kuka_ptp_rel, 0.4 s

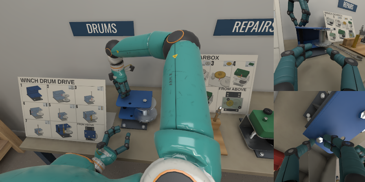R joints 114 45 -105 75 -66 72 15, 563 -134 145, -1 0 -100, -85 -53 1, 22, tips 0 -20 146, 12 19 146, -12 19 147. L joints 17 14 -58 112 -58 -31 155, 378 -124 74, 79 -61 0, -61 -79 0, 38, tips 0 28 145, 12 -27 147, -12 -27 146. Torso joints 464. Base. Camera -11 -182 648, 75 -4 -66, -10 -99 -6

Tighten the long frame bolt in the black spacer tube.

R: PTP_REL {A1 -1.82, A2 0.67, A3 3.98, A4 0.40, A5 -2.86, A6 2.45, A7 -45.20}
R: GRIP(23.1)
L: PTP_REL {A1 0.22, A2 0.07, A3 -0.01, A4 0.30, A5 0.23, A6 -0.19, A7 -0.30}
L: GRIP(38.1)
SET_torso({t1 -1.1})
